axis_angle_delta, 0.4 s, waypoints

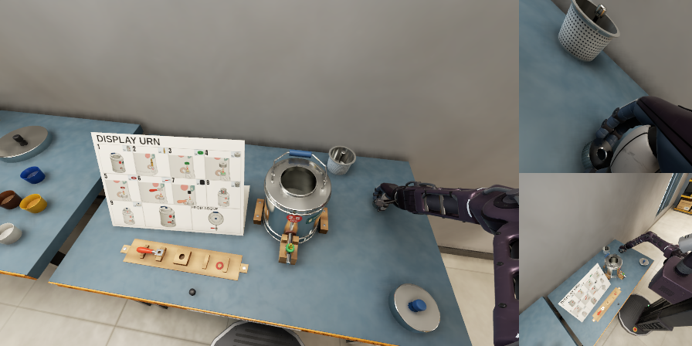R 583 -327 14, 0 0 -100, 100 0 0, 32, tips 13 15 105, 20 61 106, 5 59 105, -8 34 55, -18 33 50. Base. Camera 126 9 672, 62 10 -78, 15 -99 0

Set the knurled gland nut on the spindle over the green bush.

position: 0.0 -0.1 0.0; gripper: 1.3; thumb: 0.0 0.3 0.0; index: 0.0 -0.8 0.0; middle: 0.0 -0.4 0.0; ring: 0.0 0.0 -0.1; little: 0.0 0.0 0.0
base: 0.0 0.0 0.0
